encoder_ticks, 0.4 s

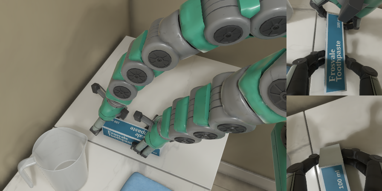R joints -2 10 -9 26 19 10 114, 674 -141 881, 34 -4 -94, -40 -91 -11, 30, tips 0 -23 127, 12 23 129, -12 27 131. L joints -33 6 0 32 40 0 70, 545 -106 902, 46 -29 -84, -27 -94 18, 41, tips 0 29 145, 12 -28 147, -12 -30 147. Camera 452 365 1624, 13 -65 -75, -98 -19 0
2021,2159,1942,2339,2260,2158,3350,30,0,-23,127,12,23,129,-12,27,131,1675,2117,2043,2412,2503,2051,2849,41,0,29,145,12,-28,147,-12,-30,147

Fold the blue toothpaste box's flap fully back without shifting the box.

2023,2161,1941,2338,2260,2158,3350,22,0,-21,127,12,20,130,-12,19,128,1674,2117,2045,2413,2503,2051,2848,26,0,11,139,12,-13,143,-12,-13,142
